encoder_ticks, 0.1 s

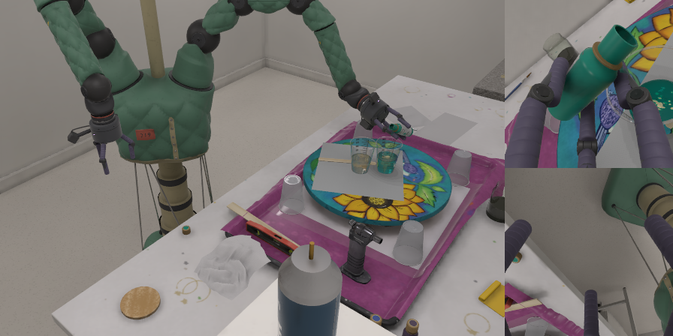R joints -11 24 21 110 -36 34 -97, 440 -99 1044, 0 0 -100, -65 -76 0, 100. L joints 73 28 29 78 128 55 13, 398 789 1062, 84 49 -23, 49 -87 -5, 43. Torso joints 371. Camera 1641 244 1804, -83 5 -56, 8 100 -3
1927,2319,2284,3303,1638,2439,940,100,2875,2369,2374,2938,3504,2673,2199,43,371

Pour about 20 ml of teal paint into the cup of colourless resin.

1927,2319,2284,3303,1638,2439,940,100,2876,2373,2370,2937,3499,2675,2220,38,371
